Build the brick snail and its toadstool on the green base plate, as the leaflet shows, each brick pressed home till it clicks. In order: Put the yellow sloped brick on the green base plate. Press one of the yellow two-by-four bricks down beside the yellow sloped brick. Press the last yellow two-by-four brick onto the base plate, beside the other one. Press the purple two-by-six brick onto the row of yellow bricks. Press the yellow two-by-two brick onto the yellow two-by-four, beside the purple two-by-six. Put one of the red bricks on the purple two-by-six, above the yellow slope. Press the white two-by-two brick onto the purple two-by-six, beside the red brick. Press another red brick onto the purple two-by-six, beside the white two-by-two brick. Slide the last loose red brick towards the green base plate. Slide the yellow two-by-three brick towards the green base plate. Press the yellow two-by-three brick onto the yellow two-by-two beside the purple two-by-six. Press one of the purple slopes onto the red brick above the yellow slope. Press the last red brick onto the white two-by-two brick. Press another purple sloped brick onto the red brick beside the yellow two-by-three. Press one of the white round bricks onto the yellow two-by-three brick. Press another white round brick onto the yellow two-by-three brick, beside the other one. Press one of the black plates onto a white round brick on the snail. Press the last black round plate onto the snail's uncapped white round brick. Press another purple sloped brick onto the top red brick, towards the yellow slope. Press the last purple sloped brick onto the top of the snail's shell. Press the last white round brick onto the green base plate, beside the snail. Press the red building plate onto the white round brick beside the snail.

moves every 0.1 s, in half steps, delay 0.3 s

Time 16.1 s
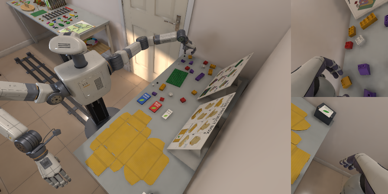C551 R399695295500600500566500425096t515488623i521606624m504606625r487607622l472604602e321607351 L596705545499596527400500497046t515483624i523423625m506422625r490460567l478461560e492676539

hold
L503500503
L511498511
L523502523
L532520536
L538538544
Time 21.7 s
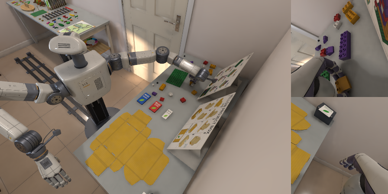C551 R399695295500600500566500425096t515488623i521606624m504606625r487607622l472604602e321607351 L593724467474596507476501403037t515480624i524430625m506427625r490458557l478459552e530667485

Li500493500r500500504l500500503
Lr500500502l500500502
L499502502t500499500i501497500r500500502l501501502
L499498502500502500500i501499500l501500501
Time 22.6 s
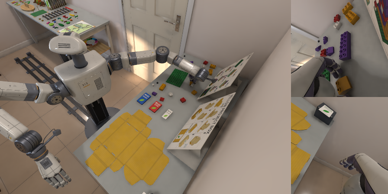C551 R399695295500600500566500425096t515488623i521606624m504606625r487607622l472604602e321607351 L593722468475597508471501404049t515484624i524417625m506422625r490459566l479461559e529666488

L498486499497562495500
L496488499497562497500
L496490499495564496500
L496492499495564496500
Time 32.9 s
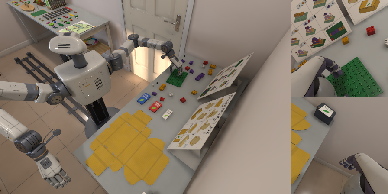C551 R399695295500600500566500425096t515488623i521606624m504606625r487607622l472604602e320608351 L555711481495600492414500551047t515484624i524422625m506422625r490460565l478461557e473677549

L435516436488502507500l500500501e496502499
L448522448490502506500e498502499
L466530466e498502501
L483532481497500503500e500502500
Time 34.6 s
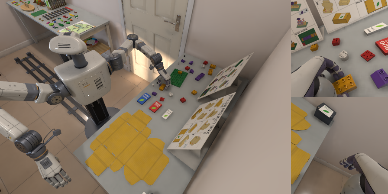C551 R399695295500600500566500425096t515488623i521606624m504606625r487607622l472604602e321607351 L533723458487597480415500553034t515479624i524429625m506430625r490459566l478461559e471677549

Lt500493499i499503499m500503499
L502498501t502476493i498510497m499510496r500500497l501500498
L513486512t504461484i498516494m499516492
L530472525t505458482i498519493m499519491r500500497l501499497
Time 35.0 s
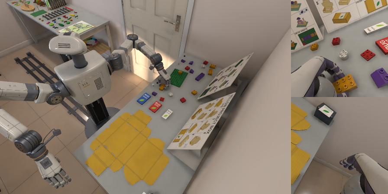C551 R399695295500600500566500425096t515488623i521606624m504606625r487607622l472604602e321607351 L533723458487597480415500553029t515478625i524434626m506434626r490459566l478461559e471677549

L551468547500498500500t505459482i497522492m499521490r500500497e498508499
L570472563l501500498e502512499
L580478572498498499500r500500497l500500498
L583482575t505459481l500500498
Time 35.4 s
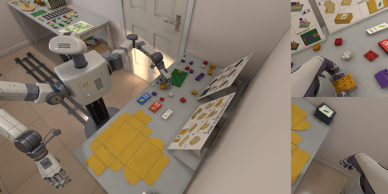C551 R399695295500600500566500425096t515488623i521606624m504606625r487607622l472604602e321607351 L537719462487597480415500553025t515474624i524434625m506434625r490460563l479460556e471677549

L582488573500498500500r500499497l500500498
L578492570e525506490
L566498560500498500500r500499497l500499498
L556504551
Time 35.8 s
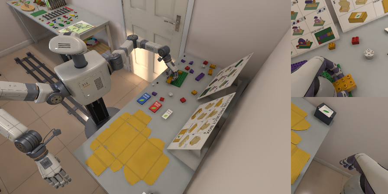C551 R399695295500600500566500425096t515488623i521606624m504606625r487607622l472604602e321607351 L553715477487597478414500552025t516474624i522434625m505434625r490460560l479460554e474677548

L540514536
L525518522501498498500t504460482r500499499l500499499
L512516510
L503512505
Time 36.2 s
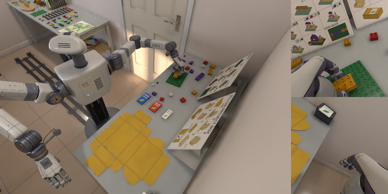C551 R399695295500600500566500425096t515488623i521606624m504606625r487607622l472604602e321607351 L567715489487597478414500551025t516474624i522434625m505434625r490459557l478459552e479678546

hold
hold
hold
hold
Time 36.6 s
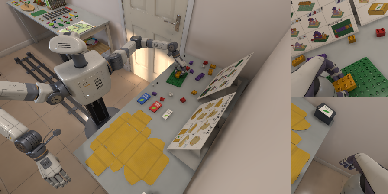C551 R399695295500600500566500425096t515488623i521606624m504606625r487607622l472604602e321607351 L568718490488597478414501550025t516474624i522434625m505434625r490458556l478458551e479678546

hold
L498500499
Lt503460482r500499499
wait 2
L504506501500504500500
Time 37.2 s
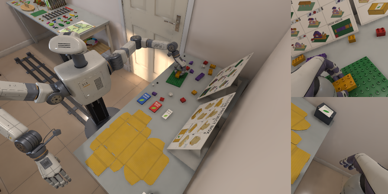C551 R399695295500600500566500425096t515488623i521606624m504606625r487607622l472604602e321607351 L568718490488597478414501550025t516474624i522434625m505434625r490458556l478458551e479678546

L505512504500506500500
L505514504500506500500
L502510501
L501504502
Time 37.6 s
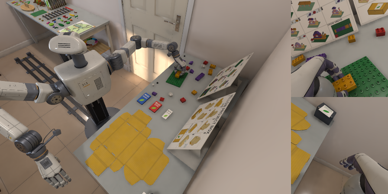C551 R399695295500600500566500425096t515488623i521606624m504606625r487607622l472604602e321607351 L568718490488597478414501552025t515474624i522434625m505434625r490457556l478458551e479678546

hold
L499502502
L496502499
hold
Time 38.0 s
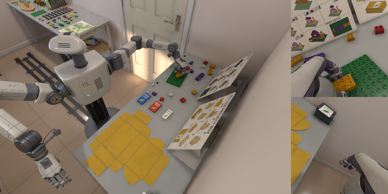C551 R399695295500600500566500425096t515488623i521606624m504606625r487607622l472604602e321607351 L569720491487597479415501553025t515474624i522434625m505434625r490457556l478458551e480679546

L499502502
L501504502
L502510501
L498526501501500502500
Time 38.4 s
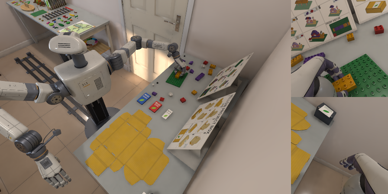C551 R399695295500600500566500425096t515488623i521606624m504606625r487607622l472604602e321607351 L568720491487597478415501553025t515474624i522434625m505434625r490457556l478458551e479679546

L493542502503500505500
L493544504
Lt505459481
hold
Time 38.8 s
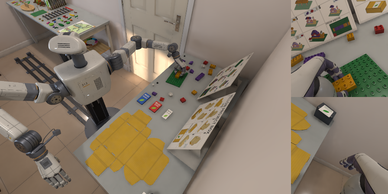C551 R398695295500600500566500425096t515488623i521606624m504606625r487607622l472604602e321607351 L568721491488597478415501553025t515474624i522434625m505434625r490457556l478458551e480679546

hold
L498518501503500503500t502478494i499511497m500511497e502508499
L502502501501500502500t499500500i500501500m500501500
L502500499t500502500i500498500m500498500
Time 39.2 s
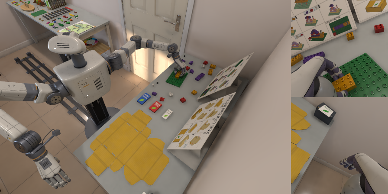C551 R398695295500600500566500425096t515488623i521606624m504606625r487607622l472604602e321607351 L568722491488597478415501553025t515474624i522434625m505434624r490457556l478458551e479679546

L500498500t500503500i500496500m500496500
L500490500500500500500t500507499i500491500m500491500r500501502l500501501
L500480500t500506500m500490501r500503503l501503503
L501468498t500503500i501497500m500495500r500501505l501502505
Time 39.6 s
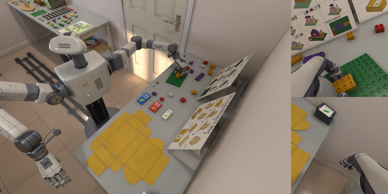C551 R399695295500600500566500425096t515488623i521606624m504606625r487607622l472604602e320608351 L569721491487597479415500553031t515477624i522432625m506432624r490457556l478458551e480679546

L500460500i501500500m501500500r500501504
L500472500t500498500l500500502
L500488500r500500502l500500502
Lr500500502
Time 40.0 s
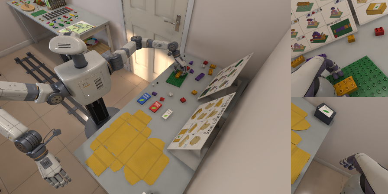C551 R399695295500600500566500425096t515488623i521606624m504606625r487607622l472604602e320607351 L569714491487597479415501553042t515482624i523425625m506425625r490459561l479461556e480678546

hold
Lr500500502l500500502
Lt500501501i500498501
Lt500507502i499491502m499509496
Lt500518501i496480501m498524480r500500501
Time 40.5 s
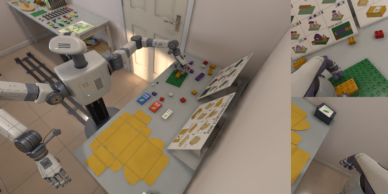C551 R399695295500600500566500425096t515488623i521606624m504606625r487607622l472604602e320607351 L569714491487597479415500553040t515481624i523425625m507426625r490459564l478461558e480678546

Lt500526499i493475498m499529460
Lt500524497i494479496m501520460r500501501l501500501
Li495489497m501507476r500501501
Lm501502491
Li499499500m500500495
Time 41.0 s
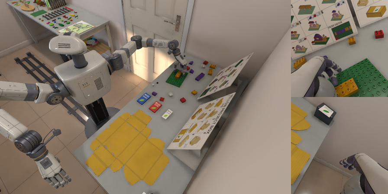C551 R399695295500600500566500425096t515488623i521606624m504606625r487607622l472604602e320607351 L569714491487597479415500553060t515503625i518402626m505454594r490459565l478461559e480678546

Lm500499495
L510494501503500497500t500484502i500511502
L531484502508498494500i500512501
L557480505517496490500t500486500i500512500
